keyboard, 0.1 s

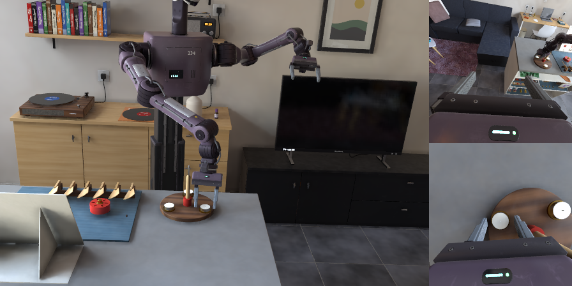R 10 816 1475, -3 93 -36, -100 0 8, 60. L 447 435 2032, -1 53 -85, -100 -5 -2, 110. Base. Camera 855, 2 36 93, 100 -5 0

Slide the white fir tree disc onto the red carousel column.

R> r8
